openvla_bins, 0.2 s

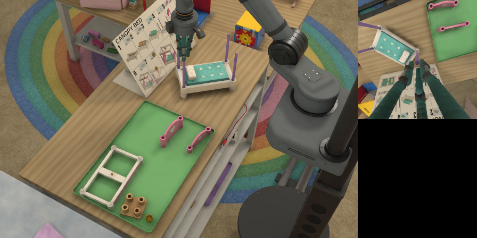R 21 -256 1793, 0 63 78, -7 78 -63, 19. Base. Camera 1496, -1 -62 -78

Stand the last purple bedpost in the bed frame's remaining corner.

128 126 126 128 128 128 37 128 128 128
